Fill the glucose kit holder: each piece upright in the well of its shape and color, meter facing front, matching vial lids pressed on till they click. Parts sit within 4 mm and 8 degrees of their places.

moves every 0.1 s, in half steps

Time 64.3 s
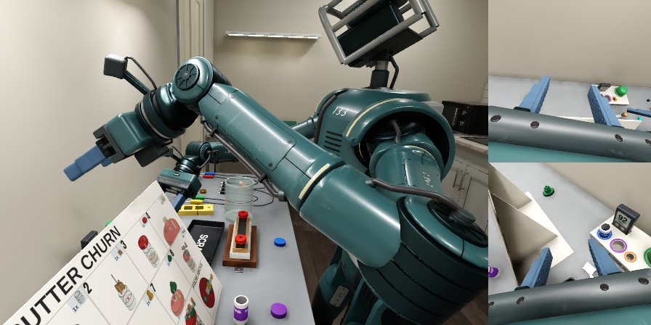C517 R452589422462559428412501548061e517567519 L442538360420558517520500598061e538538307

R624494534502470498500
R623502538502474498504
R623508540502476498500
R620514541502478498500
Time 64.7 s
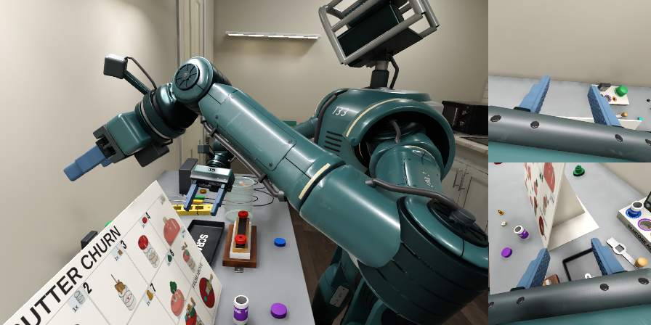C517 R478589430475560424405501531066e527568535 L442538360420558517520500598061e538538307

R620524543502482498500e564498569
R618530543502486500504e569496566
R614536544502488500500
R611542546502490498500
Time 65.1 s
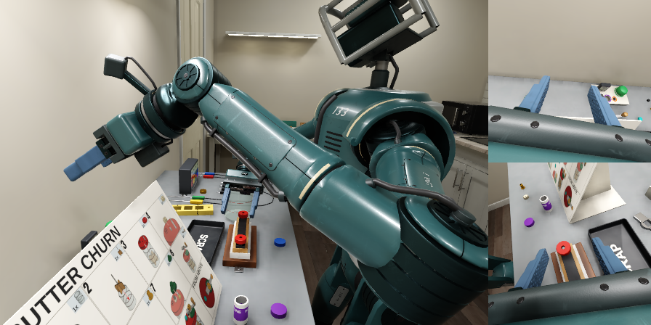C517 R502595440482561423403500522070e542567549 L442538360420558516520500598061e538538307

R607548547
R601554548502498498503
R595564549
R585568545502502498500
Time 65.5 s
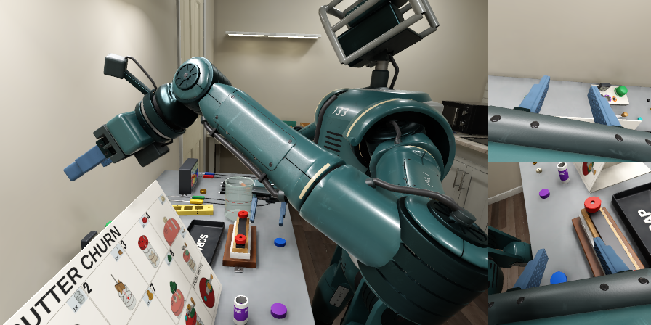C517 R523607450483562424402500521073e561565559 L442538360420558517520500598061e538538307

R568566537502504498500
R551558530502504498500
R531544520
R515528509
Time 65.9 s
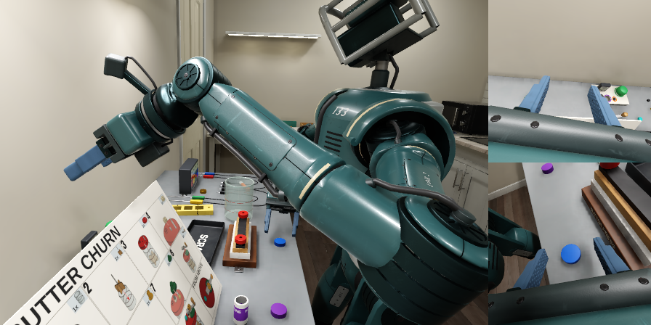C517 R533618455482563425403501524073e573563563 L442538360420558516520500598061e538538307

R504514503
hold
hold
hold
R498500498500502500492
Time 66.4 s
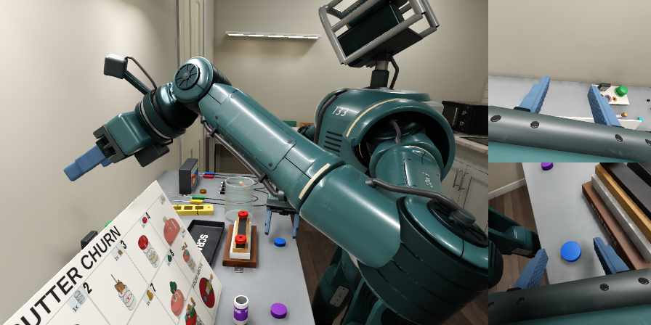C517 R533619456482563425403501524073e573563563 L442538360420558516520500598061e538538307

R499502496498502502500
R500506492
R498508491
R498506491500500500488
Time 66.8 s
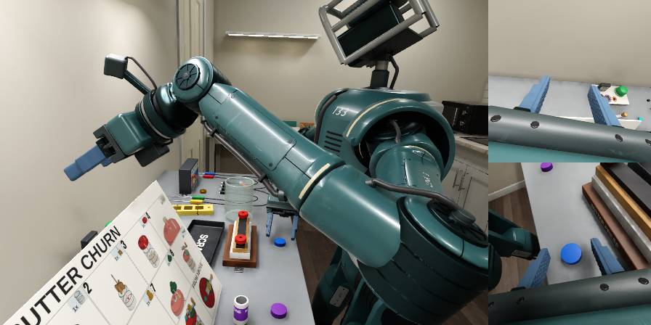C517 R532620454481562424403500524065e573565562 L442538360420558516520500598061e538538307

R499506494
R499508494
R499508494
R499508494
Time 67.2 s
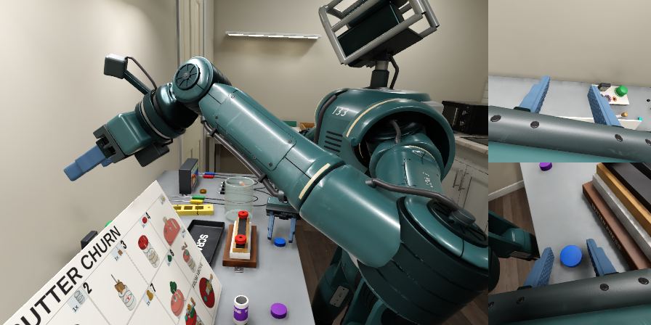C517 R532622453481562424403500524053e572567561 L442538360420558516520500598061e538538307

R498508498
R500510500
R500510500
R500512500
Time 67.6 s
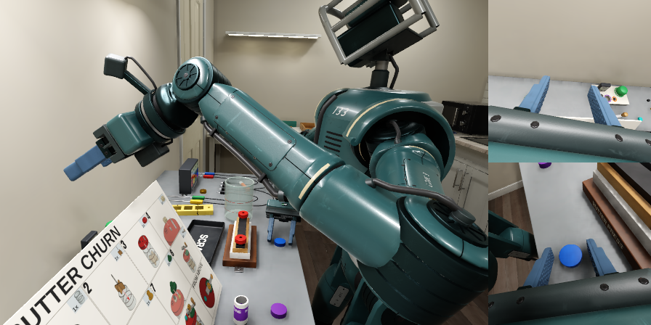C517 R532624452481562424403500524053e572568560 L442538360420558516520500598061e538538307

R500512500
R500500500
hold
hold
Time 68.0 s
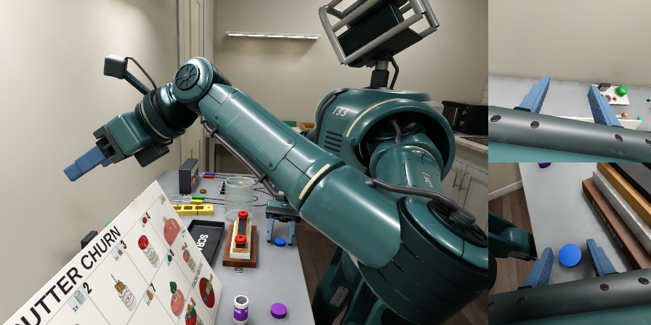C517 R532624452481562424403500524053e572568560 L442539360420558516520500598061e538538307

hold
hold
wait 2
R502500500500500500464
hold
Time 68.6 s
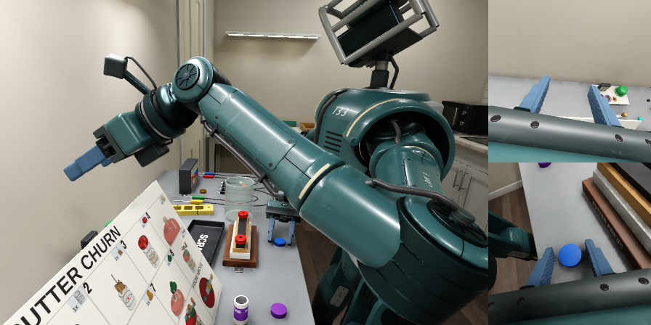C517 R532624452481562424403500524044e572568560 L442538360420558516520500598061e538538307

hold
hold
hold
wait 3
R500492500
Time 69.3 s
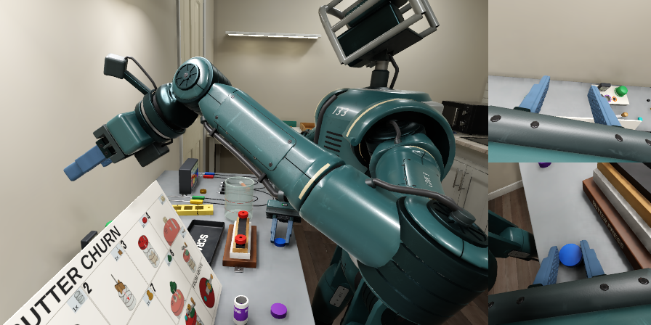C517 R532624452481562424403500524034e572568560 L442538360420558516520500598061e538538307

R500480500502498500500
R494462497502496500500
R483444491500492500500
R465428481502484500500
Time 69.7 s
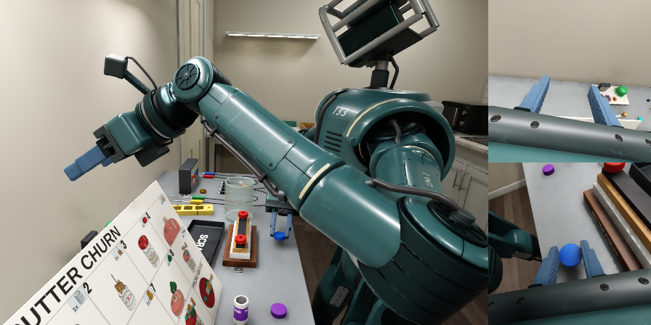C517 R531616452483563424402500522034e570566561 L442538360420558516520500598061e538538307

R450416472502480500500
R433416465502480500500
R420420462502482500500
R408428460502488500500e398492456
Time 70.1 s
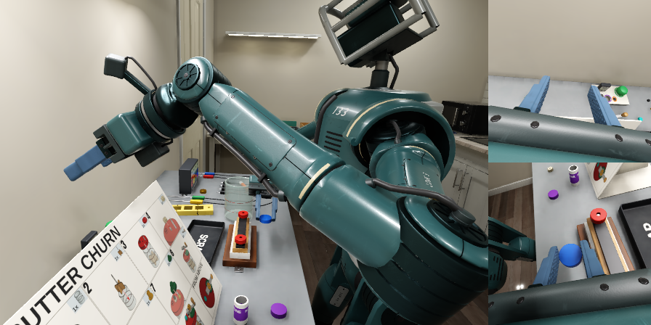C517 R517599445494565424400499507034e552566556 L442538360420558516520500598061e538538307

R400438460
R392448459498502502500
R387458460498508502500
R382466459498514500500
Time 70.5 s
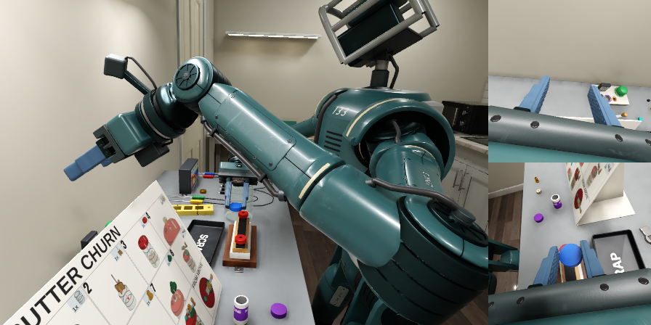C517 R495588436494564424400499507034e534564544 L442538360420558516520500598061e538538307

R379474461498520500500
R375482462498524500500
R373490463498528500500
R373500463498534500500
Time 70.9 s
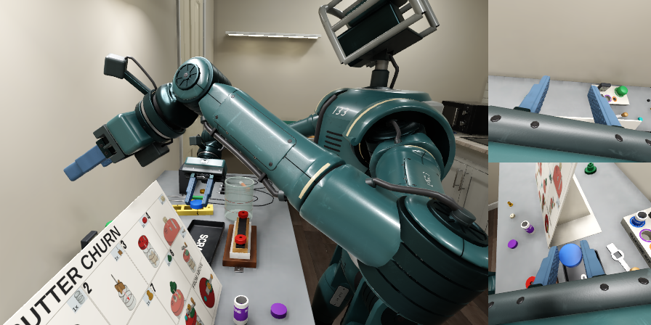C517 R469583428483564425402501522034e521562530 L442538360420558516520500598061e538538307

R372510465498540502500
R373524470498546502500
R377536472498550502500
R386552478500554502500
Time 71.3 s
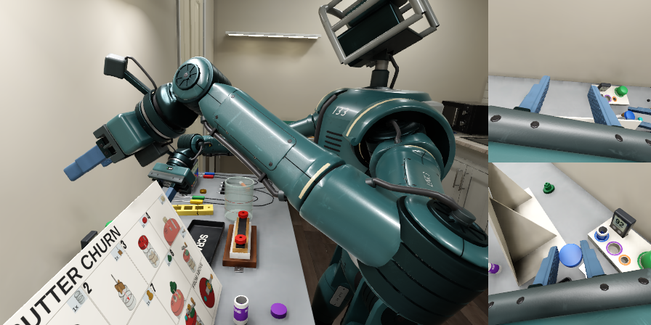C517 R443587421461563432414502551034e513562515 L442538360420558516520500598061e538538307

R399562485502554502500
R424564492502548502500
R448562496502538502500
R471548501502524502500
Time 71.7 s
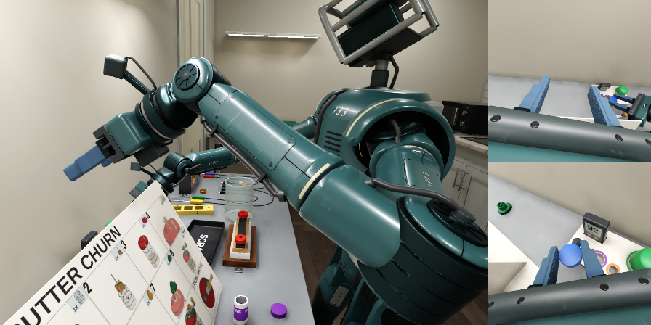C517 R426599418441563449435501576034e511565500 L442538360420558516520500598061e538538307

R487532502502514502500
R495516503
hold
hold
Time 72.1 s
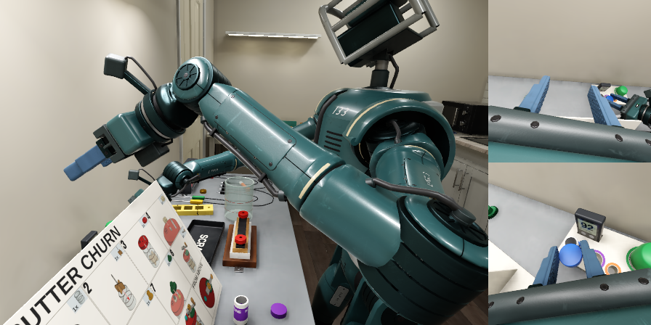C517 R424603418438563453440500580034e512566498 L442538360420558516520500598061e538538307

hold
R491502494
R480506486
R470512476
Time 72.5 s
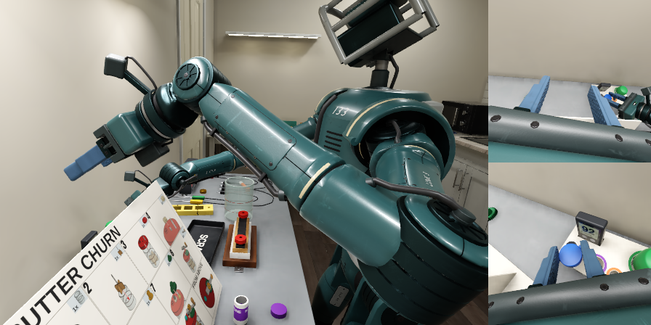C517 R422604416438563453440500580034e511566495 L442538360420558516520500598061e538538307

R466516475
R477516483
R491514494500500500500
R498510500
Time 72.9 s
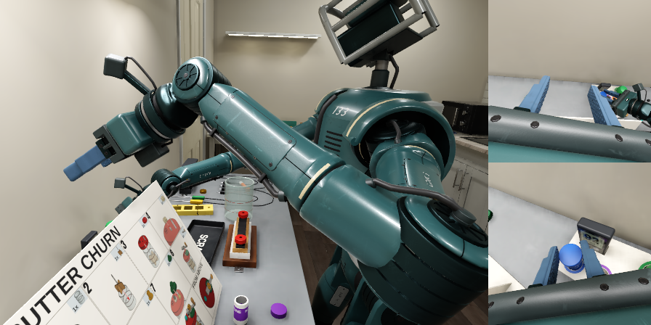C517 R418608413438563453440500580034e511564486 L442538360420558516520500598061e538538307

hold
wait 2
R500500500
R500502500
R498506498
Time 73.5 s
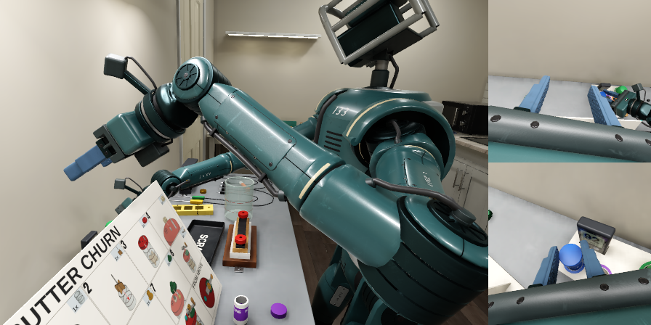C517 R418608413438563453440500580034e511564485 L442538360420558516520500598061e538538307

R500510498
R500510500
R500510502
R500510500
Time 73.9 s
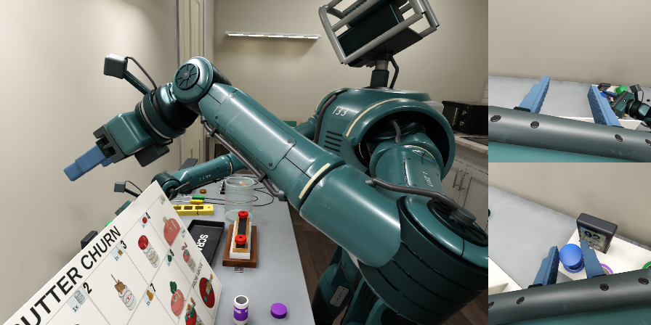C517 R418610413438563453440500580034e511564484 L442538360420558516520500598061e538538307

R500510500
R500512500
R500518500500500498500
R500522500
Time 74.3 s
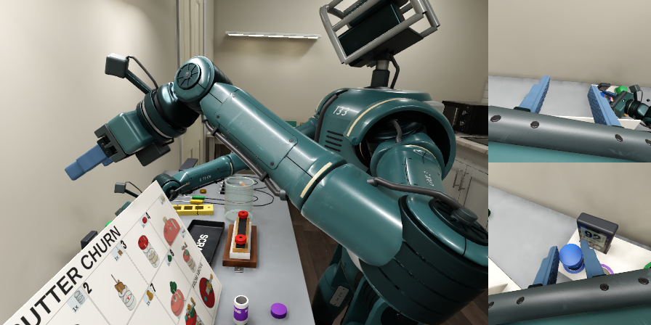C517 R417610413437562453440500580034e511564483 L442538360420557516520500598061e538538307

R502526502
R502530502
R502534502
R502536500
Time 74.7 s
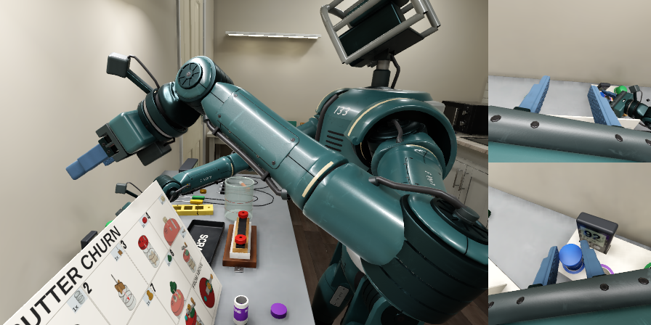C517 R417611413437561452440500580034e511565483 L443538360420557516520500598061e538538307

R502540500
R502542500
hold
hold
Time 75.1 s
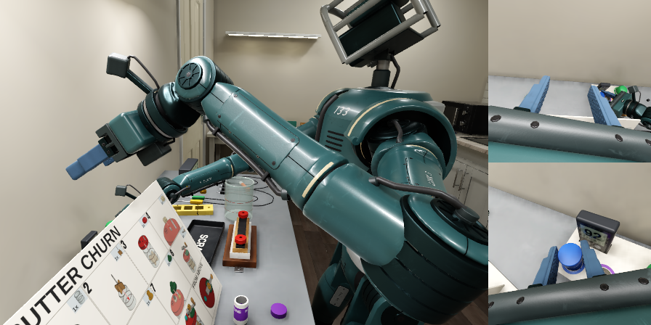C517 R417612413436561452440499580034e512565482 L443538360420557516520500598061e538538307

R504532503
hold
R504532503503500494510
R504530503503500494508
hold
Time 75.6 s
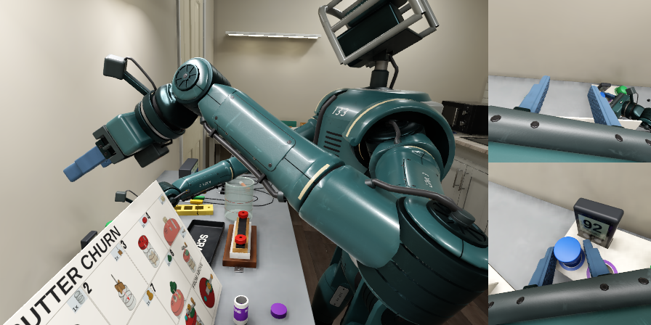C517 R417616413438563453439500580042e512566481 L442539360420558516520500598061e538538307

R500494498
R504488503
R505482505
R514472513500502500500
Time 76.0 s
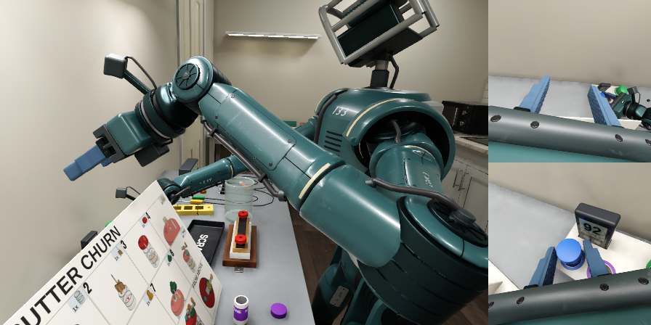C517 R418613414438563453440500580042e512566483 L442538360420558516520500598061e538538307

R527462519
R545456533502506500504
R563454545504514503500
R581454554505522505505
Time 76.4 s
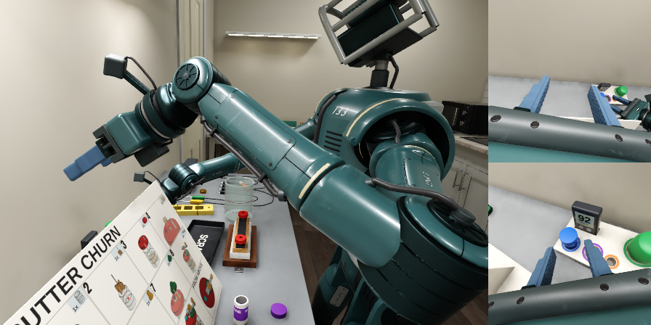C517 R429604421434562459446498584050e513568500 L442538360420558517520500598061e538538307

R597454559507528505500
R608458553507526503504
R616462543506520503500e527518552
R621468525506512501504e521510541
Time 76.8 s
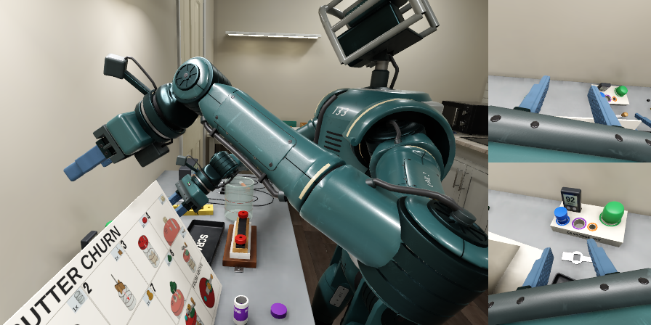C517 R452595432426561473460492592058e520574515 L442538360420558516520500598061e538538307

R625474508504504499500e511498529
R625480483503492496504e503494515
R624490461501480494500
R614504434500468492500
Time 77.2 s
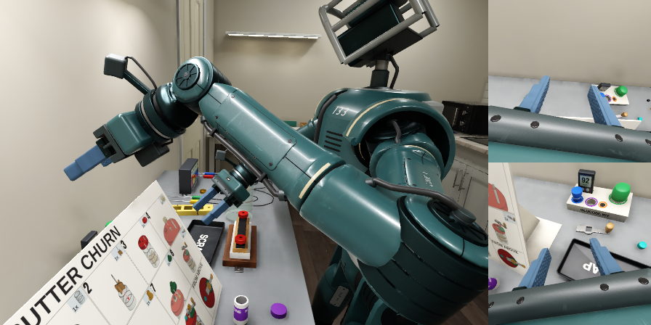C517 R478591427430563468453492588062e522574518 L442538360420558516520500598061e538538307

R602516412498456491500
R587524397495446493504e493508470
R572534388495442493500e488502465
R557542383495438493500e484496458
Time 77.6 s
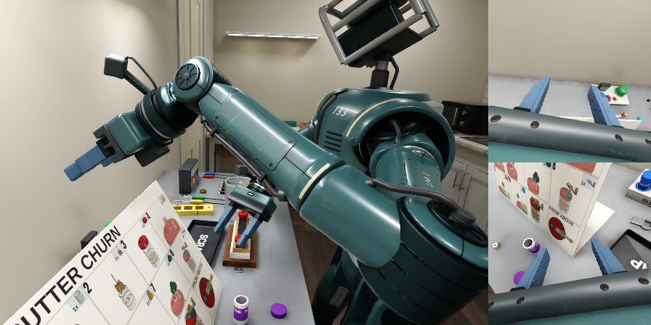C517 R496597405450565443423497564066e520576512 L442538360420558516520500598061e538538307

R543544382495438493500e481490452
R531546392495442495500e479486449
R524548409495450495500e479482449
R514542436496464497500
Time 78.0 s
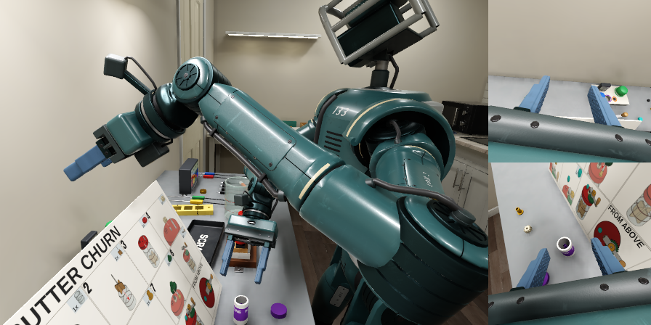C517 R502606384478565427405502530066e516574501 L442538360420558516520500598061e538538307

R505528464498480500500
R501516486498490500500
R499508496
R498502500500500500500
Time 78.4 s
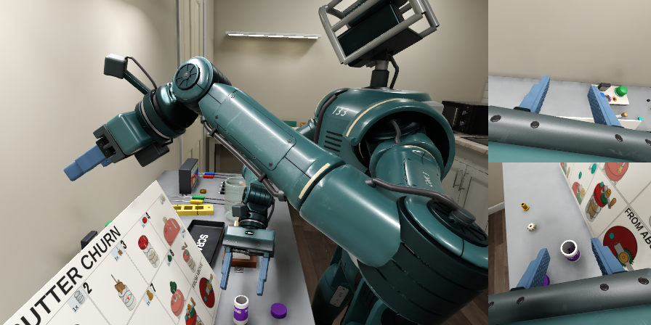C517 R503609381484564425403502523066e515573498 L442538360420558516520500598061e538538307

hold
hold
R502508492500500502491
R501518484499500506479
